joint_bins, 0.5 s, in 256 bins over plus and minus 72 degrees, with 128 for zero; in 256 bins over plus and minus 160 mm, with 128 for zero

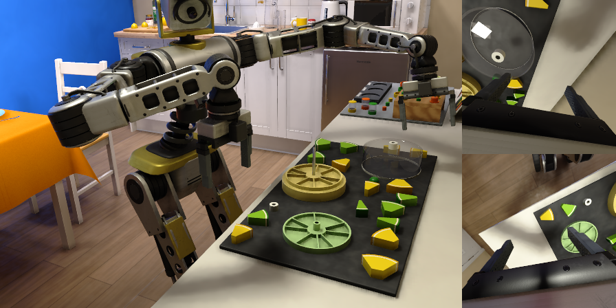R joints 88 59 -73 113 -85 104 -125, 399 -251 1012, 0 0 -100, 0 100 0, 110. L joints 103 48 -109 62 -71 70 119, 597 348 980, 25 -17 -95, 93 32 19, 110. Torso joints 397. Base. Camera 984 -874 1411, -62 68 -39, 75 66 -5

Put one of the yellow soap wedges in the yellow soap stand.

128 128 128 128 128 128 128 255 129 129 133 110 117 156 108 255 128 128 128 128
